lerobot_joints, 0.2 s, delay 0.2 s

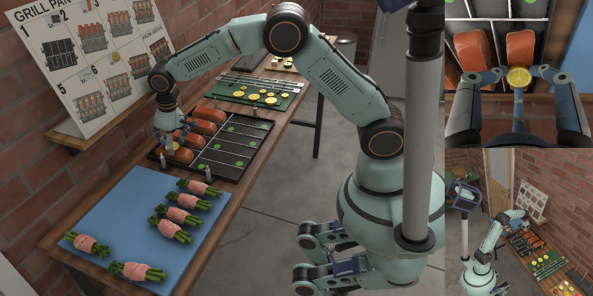R joints -4 26 79 -3 57 -43, 575 32 51, 12 -3 -99, 66 75 6, 43, tips 0 -29 146, 25 15 147, -26 14 147. Torso joints 147. Base. Camera 132 789 692, 27 -74 -62, -96 -26 -10
{"j1.pos": -4.1, "j2.pos": 25.7, "j3.pos": 78.9, "j4.pos": -3.3, "j5.pos": 57.4, "j6.pos": -42.9, "grip.pos": 30, "thumb_x.pos": 0.0, "thumb_y.pos": -28.9, "thumb_z.pos": 146.1, "index_x.pos": 25.1, "index_y.pos": 14.7, "index_z.pos": 146.8, "middle_x.pos": -26.1, "middle_y.pos": 14.4, "middle_z.pos": 146.6, "t1.pos": 146.6, "forward.pos": 0.0, "left.pos": 0.0, "turn_left.pos": 0.0}

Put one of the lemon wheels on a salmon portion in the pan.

{"j1.pos": -4.1, "j2.pos": 25.7, "j3.pos": 78.9, "j4.pos": -3.4, "j5.pos": 57.3, "j6.pos": -42.8, "grip.pos": 37, "thumb_x.pos": 0.0, "thumb_y.pos": -34.4, "thumb_z.pos": 146.2, "index_x.pos": 29.5, "index_y.pos": 17.0, "index_z.pos": 146.9, "middle_x.pos": -30.5, "middle_y.pos": 16.7, "middle_z.pos": 146.7, "t1.pos": 146.6, "forward.pos": 0.0, "left.pos": 0.1, "turn_left.pos": 0.0}
